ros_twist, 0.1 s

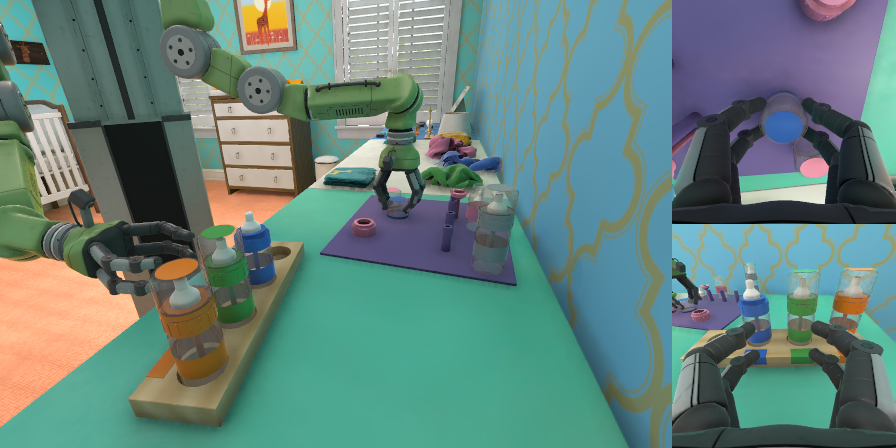R 449 82 96, 51 85 -14, 86 -51 0, 61, tips 19 -39 147, 18 38 146, -18 38 147, -18 -39 147. L 285 581 39, 0 0 -100, -80 -60 0, 38, tips 19 27 147, 18 -27 147, -18 -28 147, -18 28 147. Base. Camera 925 160 322, -85 33 -40, 38 92 -5

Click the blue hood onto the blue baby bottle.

right_twist: {linear: {x: 0.000, y: 0.000, z: 0.000}, angular: {x: 0.00, y: 0.00, z: 0.00}}
right_gripper: {position: 0.061}
right_thumb: {thumb_x: 0.000, thumb_y: 0.000, thumb_z: 0.000}
right_index: {index_x: 0.000, index_y: 0.000, index_z: 0.000}
right_middle: {middle_x: 0.000, middle_y: 0.000, middle_z: 0.000}
right_ring: {ring_x: 0.000, ring_y: 0.000, ring_z: 0.000}
left_twist: {linear: {x: 0.000, y: 0.000, z: 0.000}, angular: {x: 0.00, y: 0.00, z: 0.00}}
left_gripper: {position: 0.019}
left_thumb: {thumb_x: 0.005, thumb_y: -0.123, thumb_z: -0.068}
left_index: {index_x: 0.000, index_y: 0.165, index_z: -0.099}
left_middle: {middle_x: 0.000, middle_y: 0.167, middle_z: -0.103}
left_ring: {ring_x: 0.000, ring_y: -0.169, ring_z: -0.099}
cmd_vel: {linear: {x: 0.000, y: 0.000}, angular: {z: 0.00}}
